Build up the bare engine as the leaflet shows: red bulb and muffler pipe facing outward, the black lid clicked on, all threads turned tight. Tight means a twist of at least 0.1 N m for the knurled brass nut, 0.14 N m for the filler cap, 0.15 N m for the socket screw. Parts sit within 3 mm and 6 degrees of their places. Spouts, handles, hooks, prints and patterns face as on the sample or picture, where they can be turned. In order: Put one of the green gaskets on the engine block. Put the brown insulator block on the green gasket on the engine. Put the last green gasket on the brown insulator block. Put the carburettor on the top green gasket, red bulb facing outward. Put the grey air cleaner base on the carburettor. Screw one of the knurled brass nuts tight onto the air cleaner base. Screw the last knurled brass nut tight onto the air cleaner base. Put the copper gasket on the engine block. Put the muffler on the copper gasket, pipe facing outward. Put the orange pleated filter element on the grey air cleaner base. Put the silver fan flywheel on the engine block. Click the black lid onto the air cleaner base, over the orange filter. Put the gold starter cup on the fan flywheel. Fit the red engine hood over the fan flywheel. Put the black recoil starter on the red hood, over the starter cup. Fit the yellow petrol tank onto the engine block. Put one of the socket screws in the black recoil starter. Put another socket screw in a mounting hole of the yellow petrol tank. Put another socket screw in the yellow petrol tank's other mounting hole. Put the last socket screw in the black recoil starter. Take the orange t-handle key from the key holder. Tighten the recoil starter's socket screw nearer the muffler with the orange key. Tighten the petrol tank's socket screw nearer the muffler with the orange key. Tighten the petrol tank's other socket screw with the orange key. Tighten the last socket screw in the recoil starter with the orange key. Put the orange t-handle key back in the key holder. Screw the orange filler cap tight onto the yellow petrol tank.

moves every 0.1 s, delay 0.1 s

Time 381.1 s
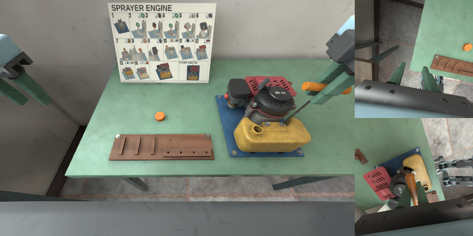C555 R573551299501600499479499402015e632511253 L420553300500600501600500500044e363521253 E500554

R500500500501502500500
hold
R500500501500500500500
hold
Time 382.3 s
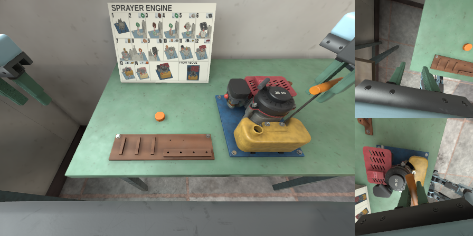C555 R572549299501600500538499407015e632514255 L420553300500600501600500500044e363521253 E500554

R500500500500447499500
R500500500500447499500e500502502
R500500500499447500500
R500500500499447500500
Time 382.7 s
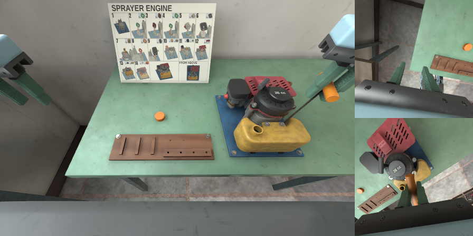C555 R573550299502600500596498472015e633516256 L420554301500600501600500500044e363522253 E500554

R500500500500446500500e500501500
R500500500500446500500
R500499499500447500500
R500500500500447500500e500503502
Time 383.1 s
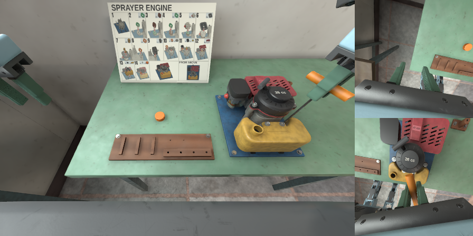C555 R573549299502600499586499550015e632517257 L420553300500600501600500500044e363521253 E500554

R500500500500447500500
R500500500500447500500
R500500500500447500500e500505502
R500500500500446500500
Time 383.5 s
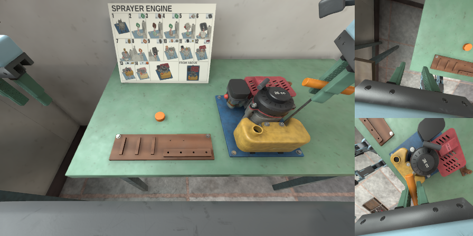C555 R573550299501600499524500597015e632520258 L420554301500600501600500500044e363521253 E500554

R500500500500446500500e500502501
R500500500500447500500
R500500500500447500500
R500500500500447500500
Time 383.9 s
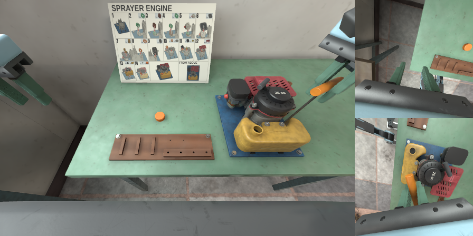C555 R573549299501600499446501584015e632521259 L420553300500600501600500500044e363521253 E500554

R500500500500446500500e500502501
R500500500500446500500
R500500500500447500500e500498499
R500500500500447500500e501496497
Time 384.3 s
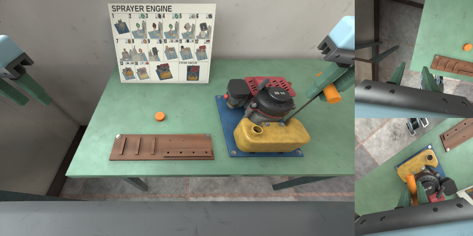C555 R573550299502600499402502520015e632523260 L420554301500600501600500500044e363522253 E500554

R500499500500450500500
R500501500500469500500e500500500
R499503501500489500500
R499503501
